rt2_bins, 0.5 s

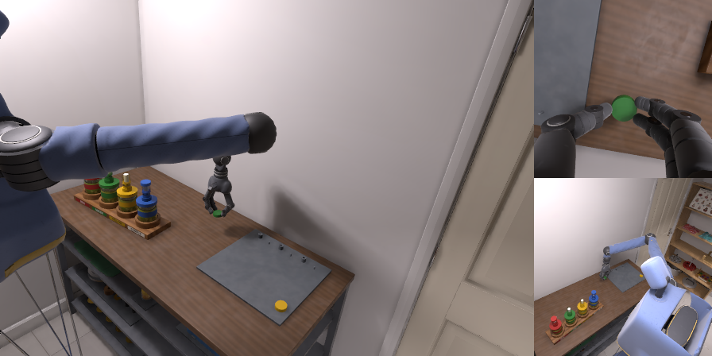R 744 -338 136, 0 2 -100, 1 100 2, 35, tips 0 -29 176, 15 28 178, -15 28 178. Base. Camera -346 -1066 951, 82 38 -44, 46 -88 10

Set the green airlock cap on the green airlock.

0 109 216 162 128 128 128 222 128 128 128 128 128 128 128 128 128 128 128 128
